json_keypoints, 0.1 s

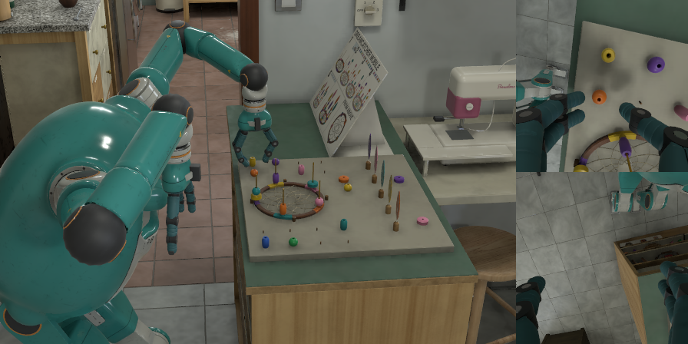R 262 -238 1055, 0 0 -100, 0 100 0, 126, tips 0 -75 146, 12 74 147, -12 74 147. L 351 356 901, 1 -1 -100, 95 31 0, 39, tips 0 28 145, 12 -27 147, -12 -27 147. Base. Camera 531 -1449 1826, -8 88 -47, 100 9 -1
{"right": {"points": [261.9, -237.8, 1174.8, 261.8, -310.8, 1054.7, 262.0, -164.7, 1054.8], "thumb": [0.0, -74.9, 145.6], "index": [11.5, 73.6, 146.7], "middle": [-11.5, 73.6, 146.7]}, "left": {"points": [350.5, 357.1, 1020.9, 379.3, 365.1, 901.0, 323.6, 346.9, 900.7], "thumb": [0.0, 28.4, 145.3], "index": [11.5, -27.3, 146.9], "middle": [-11.5, -27.2, 146.6]}, "base": [0.0, 0.0, 0.000]}

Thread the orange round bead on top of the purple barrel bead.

{"right": {"points": [262.0, -238.0, 1174.7, 261.9, -310.9, 1054.7, 262.0, -164.8, 1054.8]}, "left": {"points": [351.1, 356.4, 1020.2, 379.9, 364.7, 900.4, 324.5, 346.6, 900.0], "thumb": [0.0, 27.5, 145.3], "index": [11.5, -25.8, 146.8], "middle": [-11.5, -27.0, 146.5]}}
